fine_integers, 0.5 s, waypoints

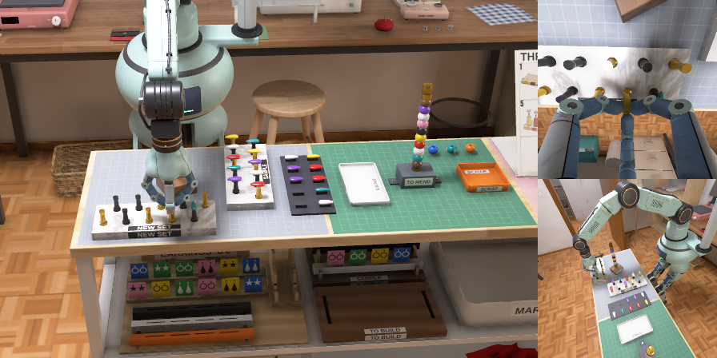R 618 7 61, -1 -1 -100, 48 88 -1, 11, tips 0 -16 132, 11 6 132, -10 6 131. Base. Camera 1926 93 965, -84 8 -54, 8 100 1
61811,689,6131,-7747,-30385,139,1067,0,-1550,13229,1118,604,13229,-1023,586,13143,0,0,0

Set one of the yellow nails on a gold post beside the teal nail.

61828,889,5331,-7753,-30383,139,763,0,-1198,13031,1015,406,13126,-1035,576,13055,-52,-31,1
